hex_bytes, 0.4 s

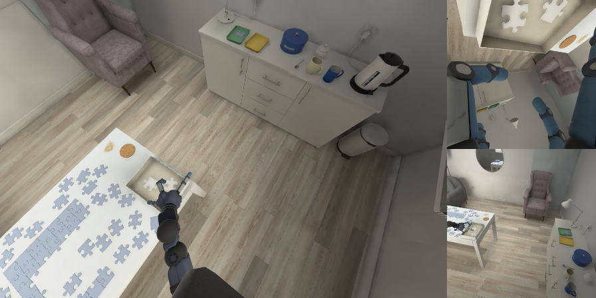R -258 729 91, -30 69 65, -49 -70 52, 58, tips 0 -37 139, 114 0 130, 0 37 138, -115 0 129. Base. Camera 926, 0 93 36, 100 0 0

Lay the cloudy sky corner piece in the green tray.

8008008008008008009D58008008008008008008008008008008008006B9787800
